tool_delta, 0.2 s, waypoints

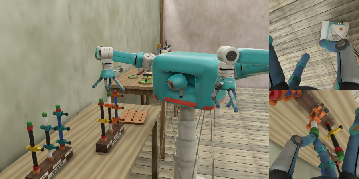R -161 399 1382, 0 100 0, -27 0 -96, 0, tips 0 -5 123, 92 0 112, 0 5 123, -96 0 109. L 367 362 984, 0 100 0, -99 0 -16, 30, tips 0 22 123, 96 0 109, 0 -22 123, -96 0 108. Base. Camera 728, -1 28 96, 100 2 0

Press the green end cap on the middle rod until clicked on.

R501500503t500511493i495500503m500484490r506500505 L500500500500500500501t500500500i500500500m500500500r500500500 B500500500
